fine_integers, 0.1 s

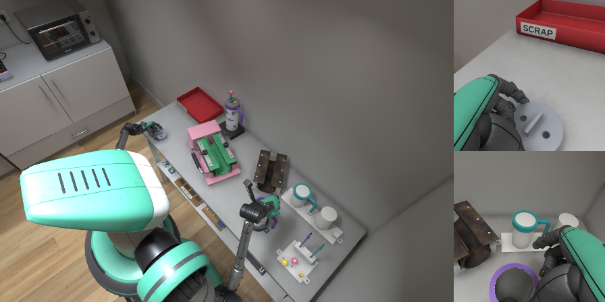R 463 -153 264, 19 38 -90, 90 -45 0, 71, tips 15 -12 123, 15 105 124, 6 43 75, -10 40 66, -21 39 60. L 410 649 19, 40 -42 -82, -73 -68 -1, 49, tips 15 -4 124, 15 -90 126, 6 -45 62, -10 -43 56, -22 -42 51. Base. Camera 33 -390 1265, 39 43 -81, 75 -66 1
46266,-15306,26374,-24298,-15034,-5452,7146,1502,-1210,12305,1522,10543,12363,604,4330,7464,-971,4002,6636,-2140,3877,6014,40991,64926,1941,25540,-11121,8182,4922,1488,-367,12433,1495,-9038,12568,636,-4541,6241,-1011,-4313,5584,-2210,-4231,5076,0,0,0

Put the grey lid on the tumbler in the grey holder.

46030,-16630,26022,-24564,-14591,-5641,5746,1501,-254,12457,1523,8999,12530,602,4328,7452,-973,4009,6680,-2125,3874,6004,40968,64696,3526,25540,-11125,8179,3416,1534,-1521,12439,1513,-7826,12536,639,-4461,6293,-1023,-4337,5573,-2174,-4231,5066,7,-9,-2
